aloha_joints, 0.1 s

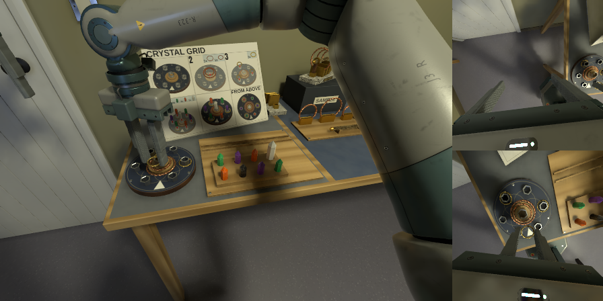R joints 125 5 -106 92 -53 79 -74, 512 80 76, -3 -1 -100, -46 -89 2, 38. L joints 135 41 -121 68 -60 104 -158, 639 405 214, 0 0 -100, 0 -100 0, 128. Torso joints 460. Base. Head -12 38. Camera 139 -16 369, 77 -17 -62, -21 -98 0
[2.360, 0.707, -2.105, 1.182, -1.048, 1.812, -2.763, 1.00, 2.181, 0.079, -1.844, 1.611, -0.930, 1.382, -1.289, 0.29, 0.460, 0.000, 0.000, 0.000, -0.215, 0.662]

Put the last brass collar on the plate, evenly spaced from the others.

[2.359, 0.706, -2.104, 1.181, -1.048, 1.812, -2.763, 1.00, 2.177, 0.015, -1.864, 1.631, -0.953, 1.302, -1.181, 0.00, 0.460, 0.000, 0.000, 0.000, -0.214, 0.661]
